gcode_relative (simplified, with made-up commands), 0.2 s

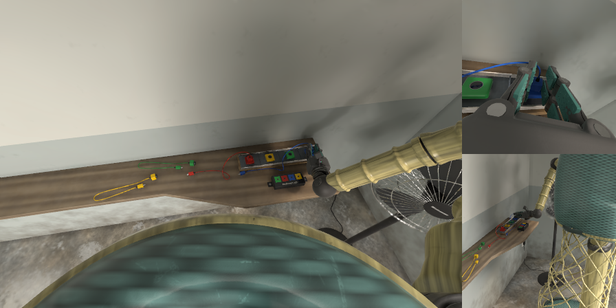R 714 -370 61, 96 -8 -26, -9 -100 0, 21. Head 1 55. Camera 123 0 844, 58 1 -81, 2 -100 0

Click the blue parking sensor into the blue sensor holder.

G91 G1 X0.0 Y0.1 Z-1.0 A0.1 B-0.1 C0.0 S35.0
